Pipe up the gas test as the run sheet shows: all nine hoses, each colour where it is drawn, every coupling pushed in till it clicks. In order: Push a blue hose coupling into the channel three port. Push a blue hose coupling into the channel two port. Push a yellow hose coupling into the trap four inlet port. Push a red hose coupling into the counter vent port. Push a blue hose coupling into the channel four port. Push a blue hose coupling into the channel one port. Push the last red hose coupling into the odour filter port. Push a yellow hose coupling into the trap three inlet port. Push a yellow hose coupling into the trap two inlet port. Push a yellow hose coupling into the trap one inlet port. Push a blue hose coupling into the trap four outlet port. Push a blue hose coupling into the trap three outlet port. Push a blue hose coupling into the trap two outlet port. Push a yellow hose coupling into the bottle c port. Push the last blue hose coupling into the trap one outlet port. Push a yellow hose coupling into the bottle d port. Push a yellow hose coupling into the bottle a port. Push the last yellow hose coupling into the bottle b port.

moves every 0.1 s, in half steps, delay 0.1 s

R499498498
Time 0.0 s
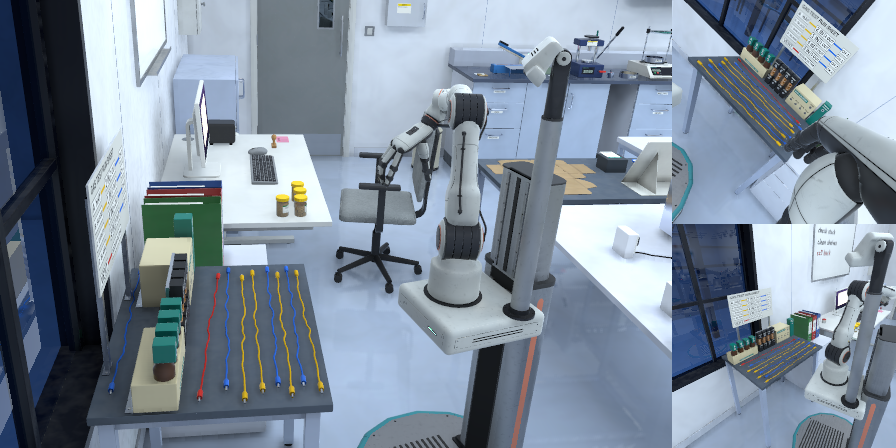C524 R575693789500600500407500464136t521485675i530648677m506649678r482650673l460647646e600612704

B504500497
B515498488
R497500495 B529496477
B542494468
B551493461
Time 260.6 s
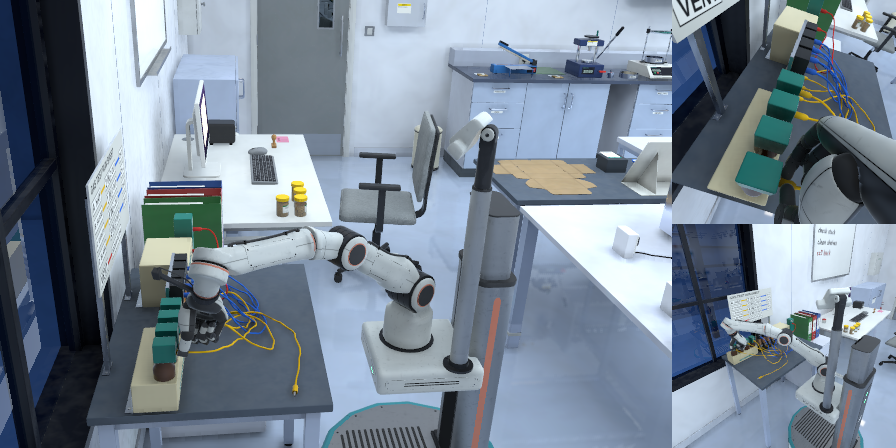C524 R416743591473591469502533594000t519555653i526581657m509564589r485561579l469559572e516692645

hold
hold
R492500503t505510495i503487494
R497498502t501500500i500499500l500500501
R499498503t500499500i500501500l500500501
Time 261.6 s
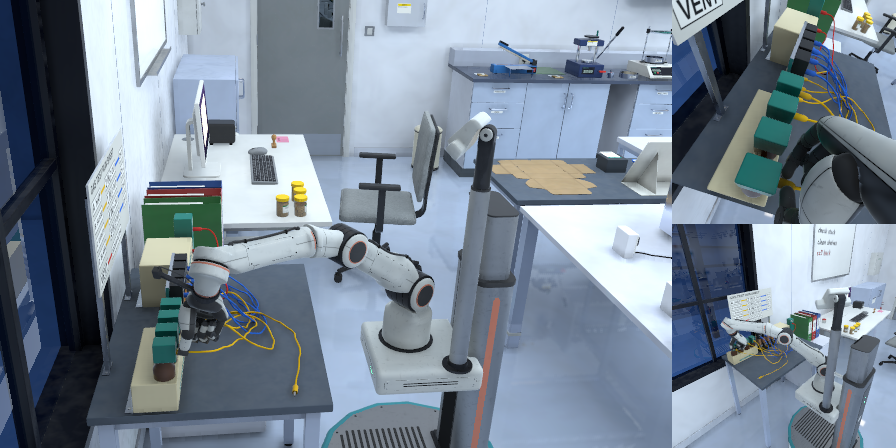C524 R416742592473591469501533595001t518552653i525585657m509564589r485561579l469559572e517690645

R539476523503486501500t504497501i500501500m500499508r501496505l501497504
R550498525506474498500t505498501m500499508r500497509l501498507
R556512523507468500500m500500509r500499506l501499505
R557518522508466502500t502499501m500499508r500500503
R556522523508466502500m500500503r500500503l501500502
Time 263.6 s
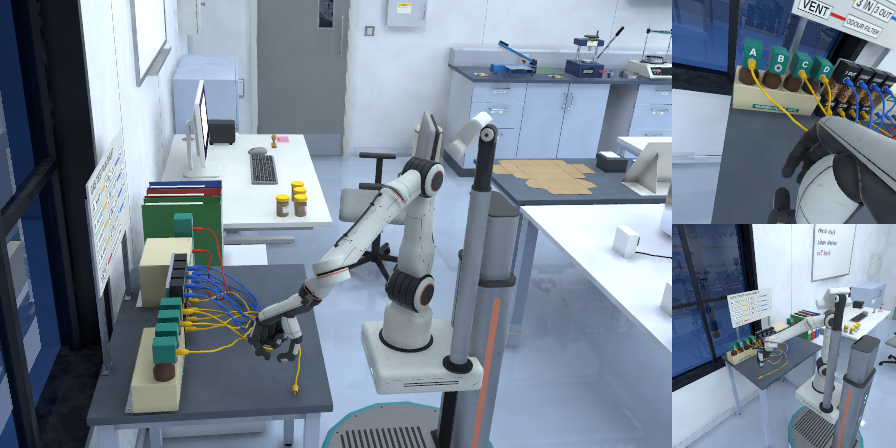C524 R473761613496597474406506535005t524547655i525586657m509562605r486557594l470556585e571656692

R551524519503466505500
R548520519502468506500
R539516515501474504500
R525510512499484503500
R512506507500492500500
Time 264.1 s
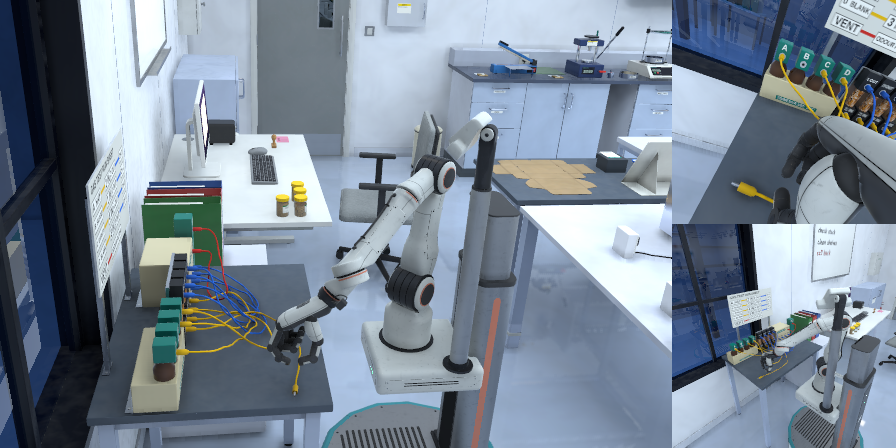C524 R485767618498597476400500507005t524547655i525586657m509562605r486557594l470556585e582658703

R504502502
hold
hold
R498508487
R499518469500498500500
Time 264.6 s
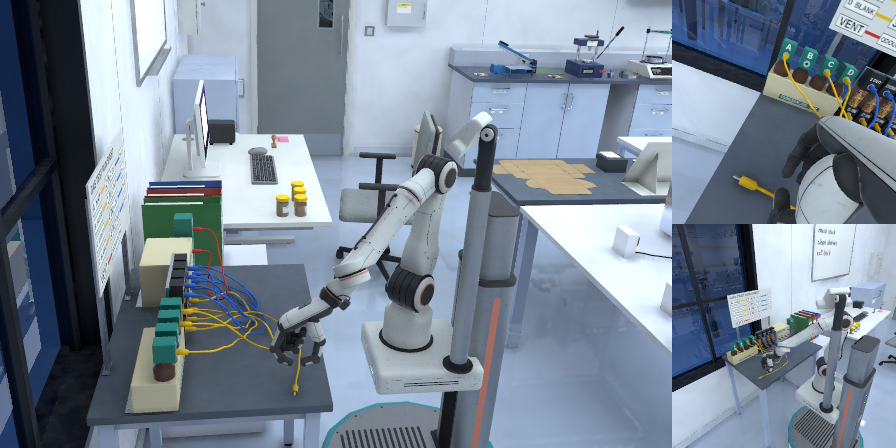C524 R486767618499597476400500505005t524547655i525586657m509562605r486557594l470556585e583658705

R498528456500496500500
R498532456
R499534465499498498500
R500532481
R501526494
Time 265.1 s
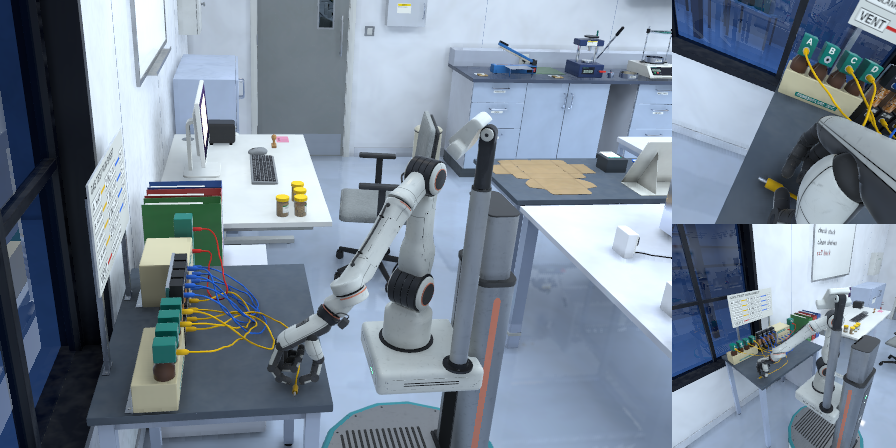C524 R486775608500597476400501503005t524547655i525586657m509562605r486557594l470556585e573657695

R502518499
R501510502
hold
hold
Rt500502500i500497500
Rt500505500i500495500
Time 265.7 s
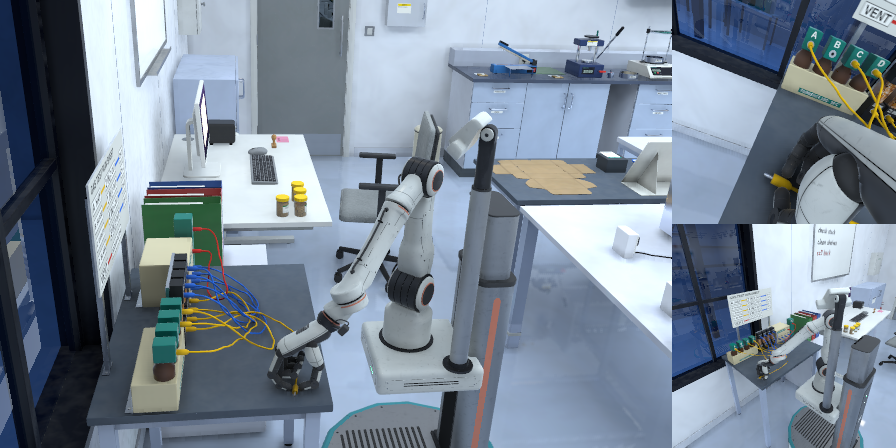C524 R486779607500597476400501503005t524548655i526586657m509562605r486557594l470556585e571656692

Ri500495500
R499500503i500495500
Rt501502498i501496498m500500499l500500499
Rt502511494i503488493m500500496r500500496l500500497
Rt503519489i504481488m500499495l501500496
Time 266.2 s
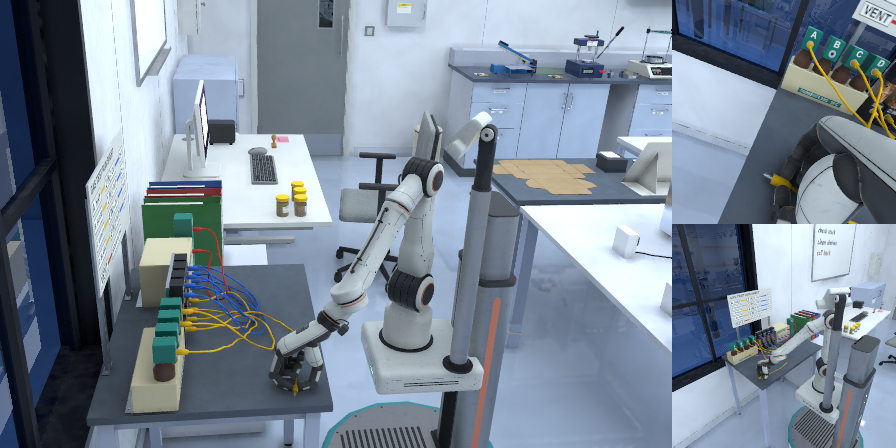C524 R486780607500597476400501503000t525551654i526581657m509562604r486557593l470556584e571656692

Rt503521489i504480488m500500495r500500496l501501496
R500496500t503521490i504480488m500500495r500500496l501501496
R498480501i504480488m500500496r500500496l501501497
R494462502500504500500m500500496r500501496l500501497
R481454503500514500500m500500496r500501496l500501497
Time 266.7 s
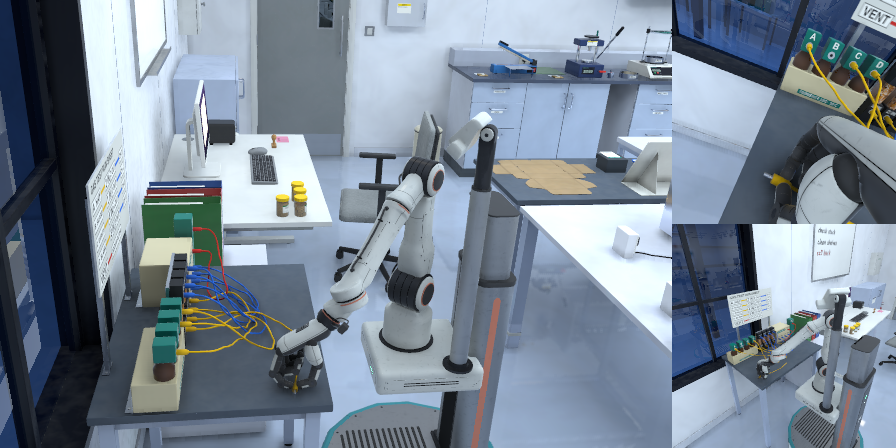C524 R486777607500597476400500503000t525553653i526580656m509561596r486557586l470557578e572656692

R467456505499526498500m500500496r500501496l500501497
R458462506501532497500m500501496r499501496l500501497
R456468505501534497500
R453472504501536497500m500502498r499502498l500501498
R453472504501536497500
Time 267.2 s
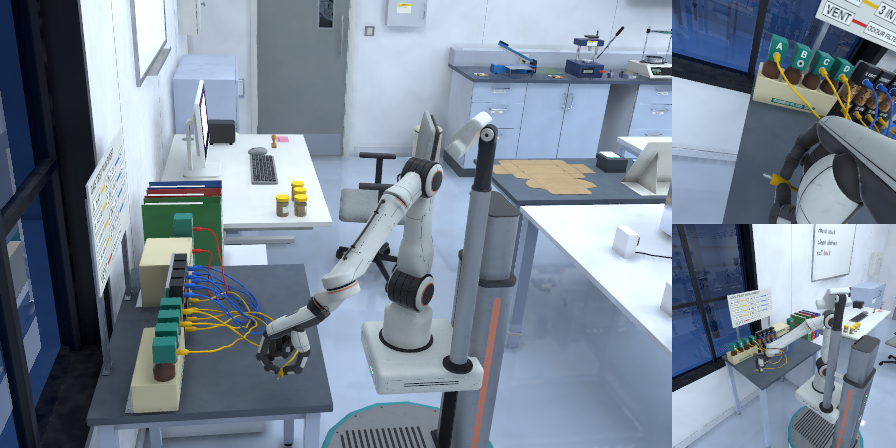C524 R476767608495597476404503529000t525553653i528580656m509563590r486559581l469559573e570656691

R454472503499536498500
R456472505499536498500
R456472505499536498500
R457472504500536500500
R459474503502536499500
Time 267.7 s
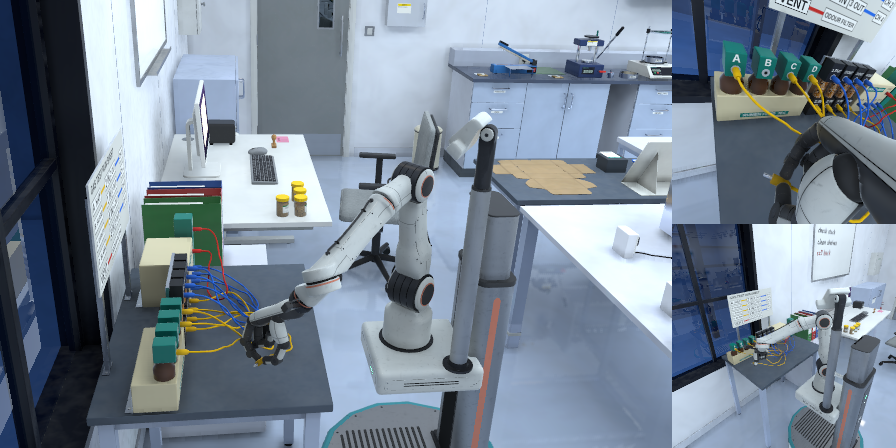C524 R463759609490597477420506560000t525553653i528580656m509564590r485560580l469559572e563657682

R459474503499536498500
R459474503499536498500
R460474505499534498500
R460476505499534498500
R460476505499534498500
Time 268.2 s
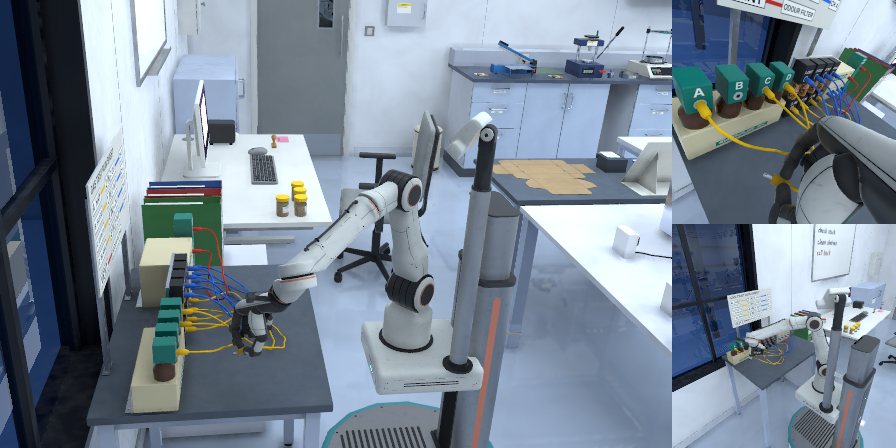C524 R451752610484597480445508583000t525553653i528580656m509564590r485560580l469559572e553660672

R462476503497536499500
R462476503498536501500
R462474503498534501500
R459476503497532499500
R448480500499528498500
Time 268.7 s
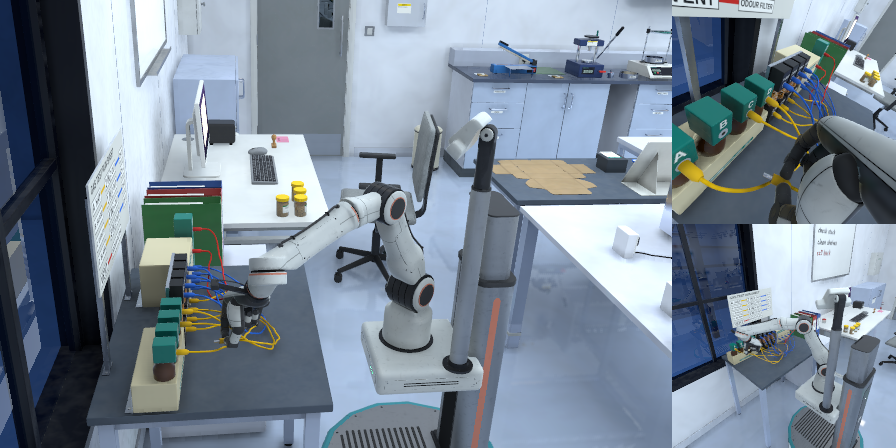C524 R440745611479597485475510596000t525554653i528580656m509564590r485560580l469559572e542666662

R440488496499520498500
R445494495498510501500
R458496498
R478496500
Rt503519490i502481489m500500499r500502499
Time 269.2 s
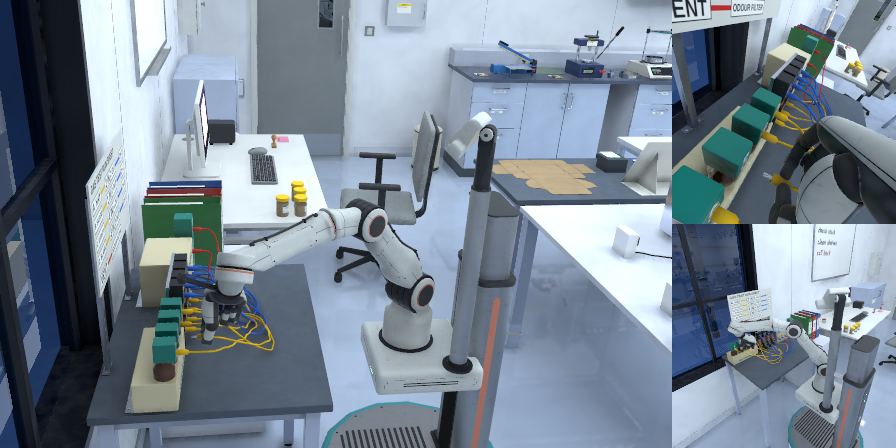C524 R427743610478597487488511599000t525554653i528580656m509564590r485560580l469559572e529675654

Rt503516492i502483491
Rt503512494i501487493m500501498r500502498l500501499
Rt502508496i498491495
hold
Rm500500501l501499500
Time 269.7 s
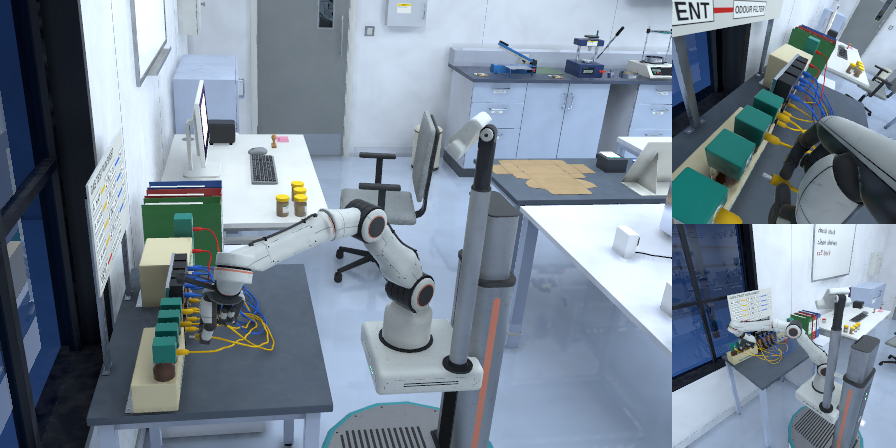C524 R426743610478597486487511599000t525553654i528580656m509565588r486562578l468560571e529676654

Ri501492496m500499501r500500501l501499501
R504498502
hold
hold
hold
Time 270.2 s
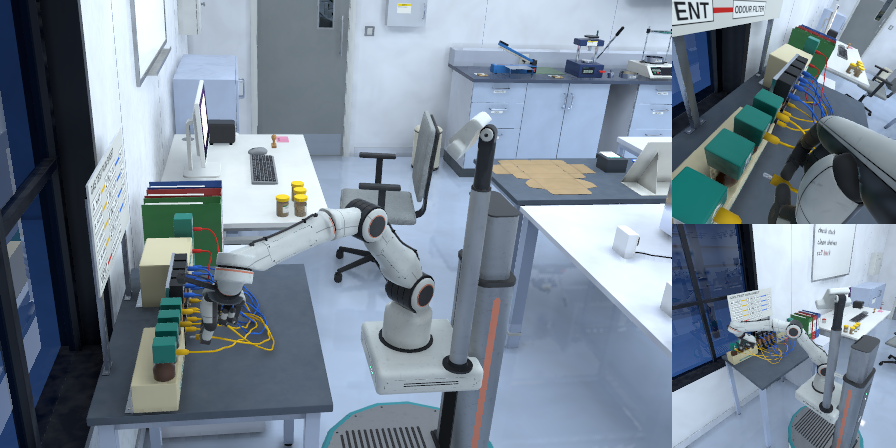C524 R427743610477596486487511599000t525553654i526580656m509564588r486562579l469560572e529676654

hold
hold
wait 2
R487496502501502497500
R474496500501502494500
R474500500501500494500t502510496i502491495
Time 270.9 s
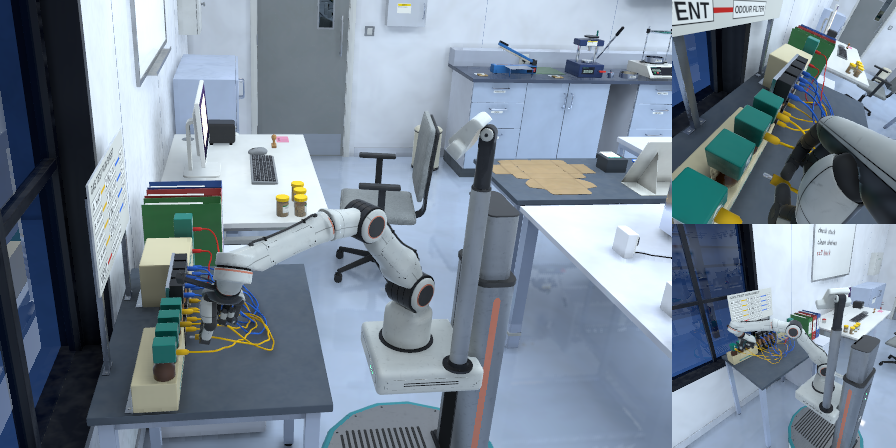C524 R427743610478597487488511599000t525553654i526580656m509564588r486562579l469560572e528677653

R478498500501500497500t502512494i502488493r500499500
R483496499t502513494i502487493
R484498501t502515494i503486493
R487498502t503516493i503485492
R488498500
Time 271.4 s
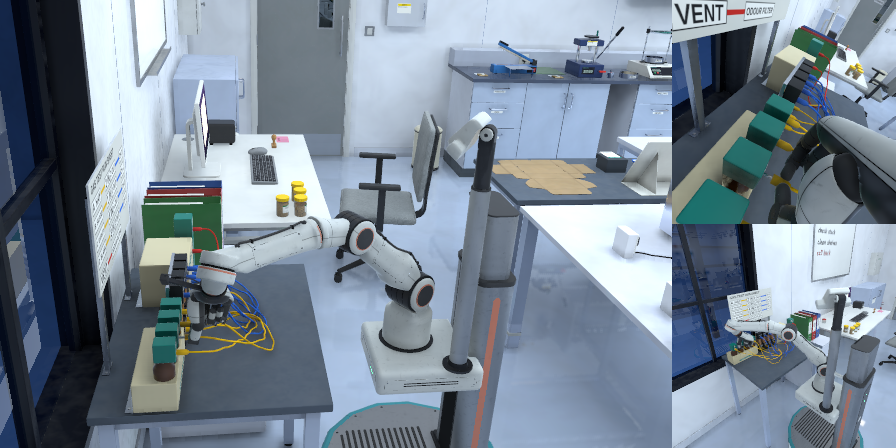C524 R420743609481597488489510599000t525553654i526579656m509564588r486561579l469559572e521683650

R491496501t503517492i503484491
Rt504519490i504482489
Rt504521489i503479487
R501498502t504522488i504478486
hold
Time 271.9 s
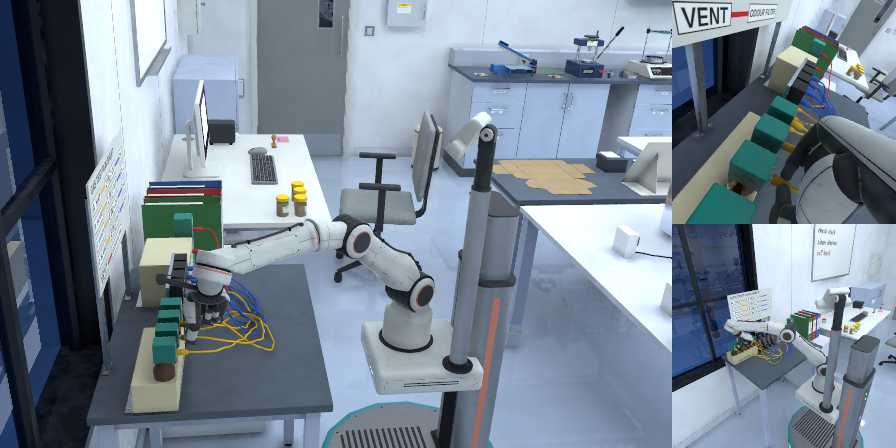C524 R418743609481597488489510599000t524554654i526580657m509564588r486561579l469559572e520685649

hold
hold
R497498502500506500500
R491498501500514500500
R486498500500516500500
R481500500500514500500
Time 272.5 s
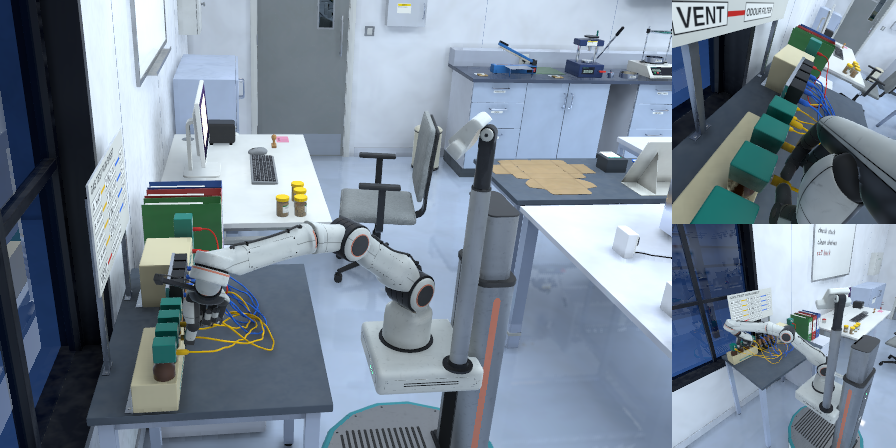C524 R417743609481597488492510599000t524554654i526580657m509564588r486561579l469559572e518688648

R479500501500510500500
R478500503500506500500t505521488i505478486
R481500503
R481500503
R483500504
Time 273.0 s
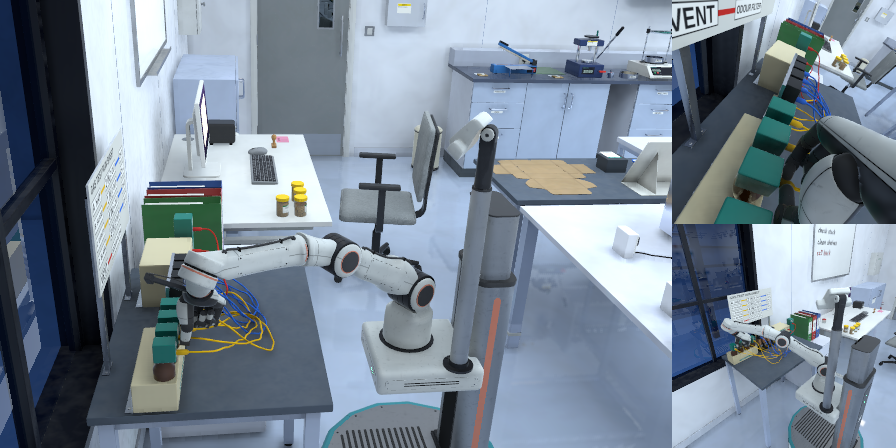C524 R415743608480597490502511599000t519555654i526580657m509564588r486561579l469559572e512697644

hold
hold
hold
R496500505t505510495i502488493
R501498504t500499500i500499500
R503498505i500501500
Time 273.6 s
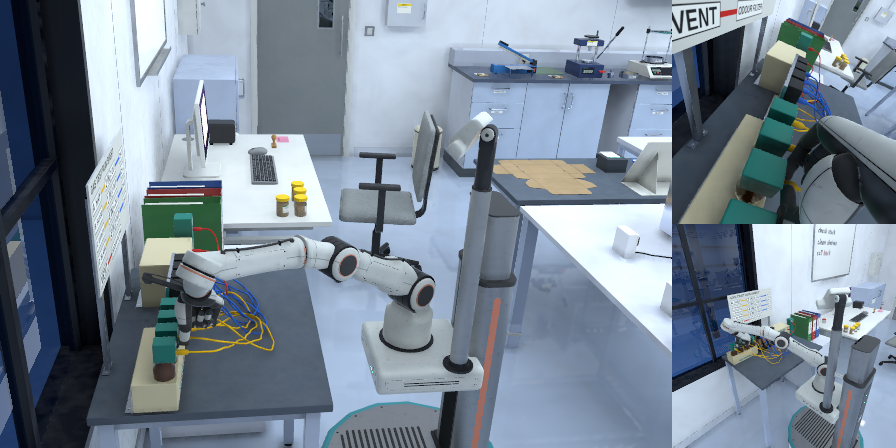C524 R413743608479597490502511599000t518555653i526581657m509564588r486561579l469559572e511699643

R505496504t500498500i500502500
R508492505i500502500
R510484505t500498500i499503500
R520468506t503491500i499507499m500498506r500498505l501498504
R534456509t504485502i498512499m500497510
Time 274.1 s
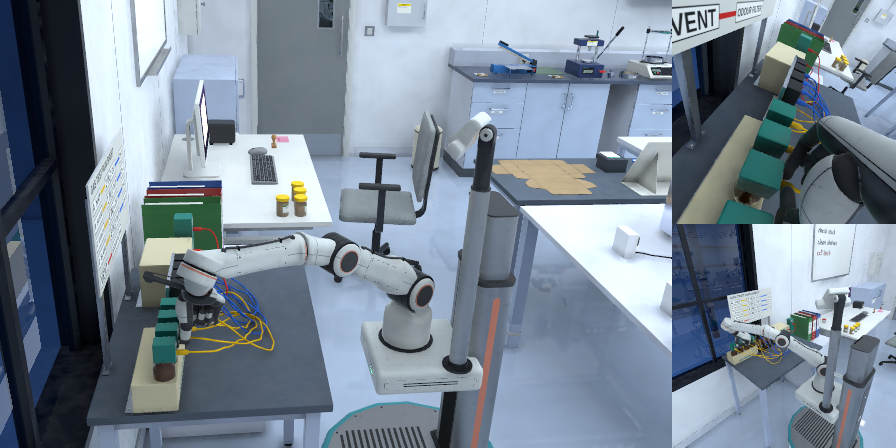C524 R414742608480597490502510599000t517553653i525583657m509564588r486561579l469559572e512696644

R557450511t504488502i499510499m500499512r500496506l501497508
R578450514t503494501m499500509r500498507l500499505
R591450515i500501500m499501506r500499506l500500504
R592454514r500501505l501500502
R594456513m500500502r500500503l501500502
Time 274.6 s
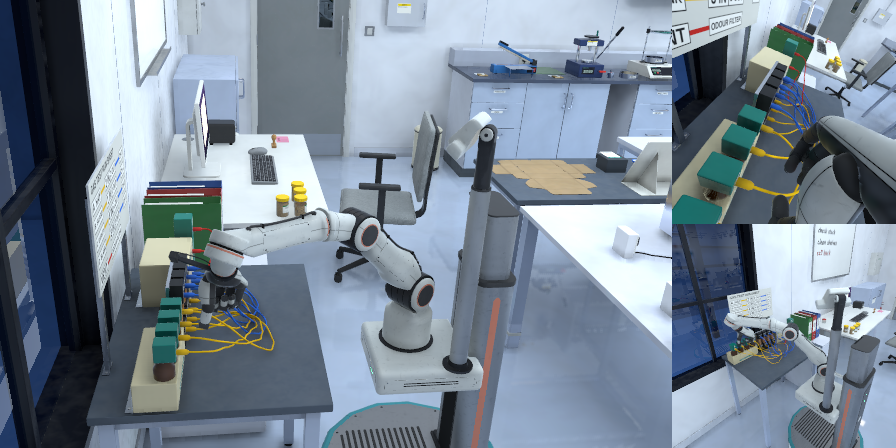C524 R431729610479597490501511599020t523538655i524596656m509562603r486557590l469556581e526678652

R594454513t501500500r500500503l500500502
R591456515l500500502
R584460512
R566468510l501499501
R543478508
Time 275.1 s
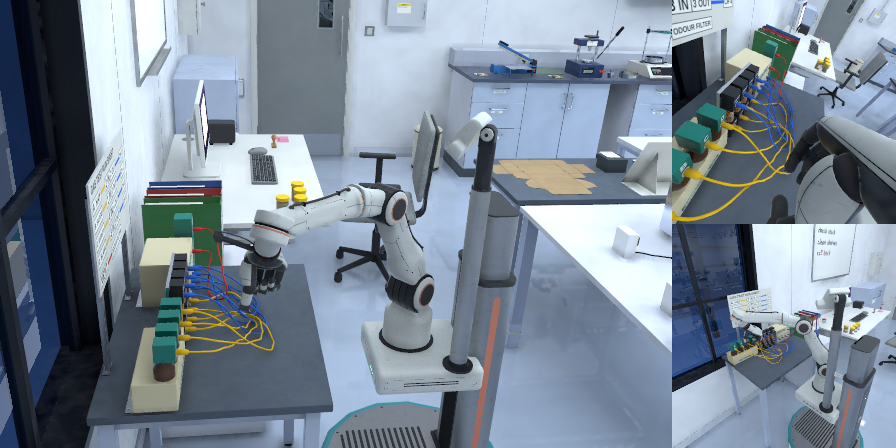C524 R453718613478597489501511599020t524538655i524596656m509562605r486557594l469556584e544665662

R522492505
R507498503
hold
hold
hold
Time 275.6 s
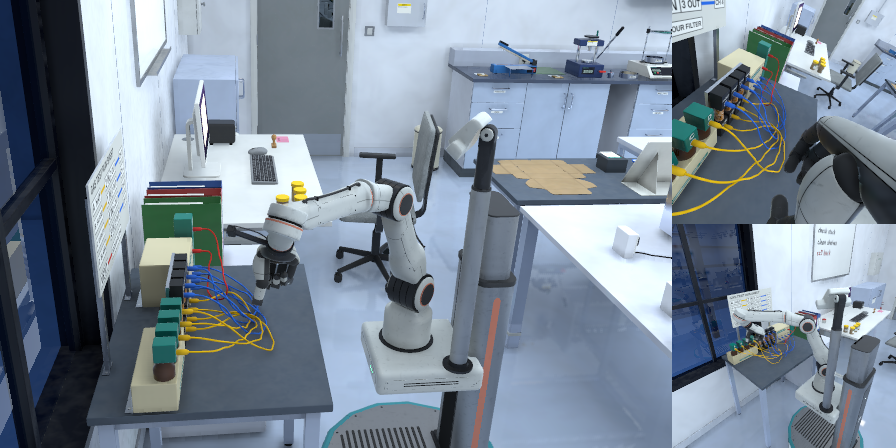C524 R461715614479597490501510599020t524537655i524596656m509562605r486557594l470555584e547664664

hold
hold
hold
hold
hold
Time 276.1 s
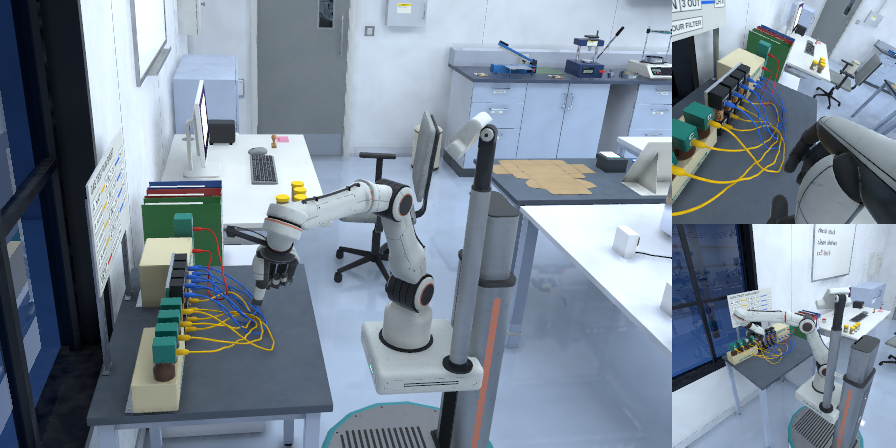C524 R461715614480597490502510599020t524537655i524596656m509562605r486557594l470555584e547664664

hold
hold
hold
hold
hold
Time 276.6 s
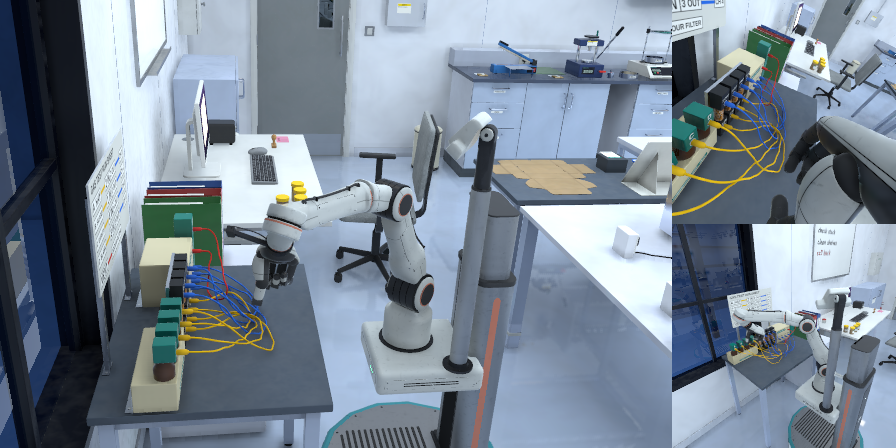C524 R461715614480597490502510599020t524537655i524596656m509562605r486557594l470555584e547664664

done
